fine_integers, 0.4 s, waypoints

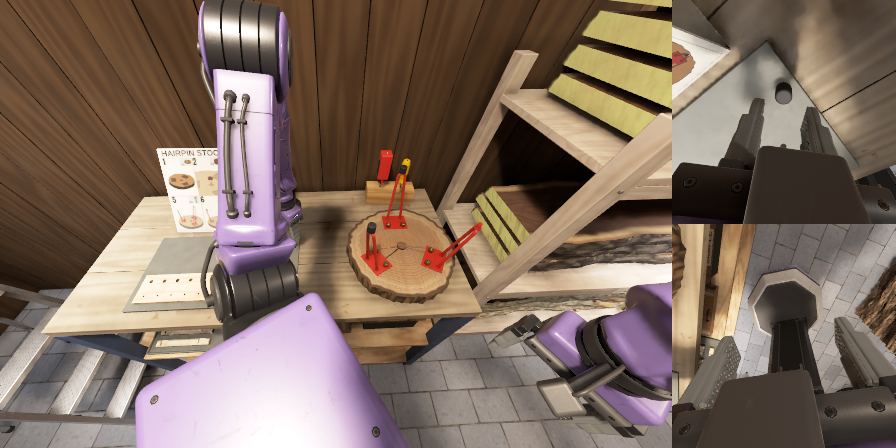R 356 -43 278, 0 0 -100, 0 -100 0, 94. L 214 544 92, 0 0 -100, 24 -97 0, 38. Base. Head 58 49. Camera 91 67 665, 35 56 -75, 85 -53 0
35593,-4323,27780,-31411,23,-13,9400,21359,54364,9160,31176,3731,-16,3800,0,0,0,10132,8541

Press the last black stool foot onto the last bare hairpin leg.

35649,-4372,27748,-31412,22,-10,9400,20910,54342,7347,31222,3953,36,3800,0,0,0,10127,8542
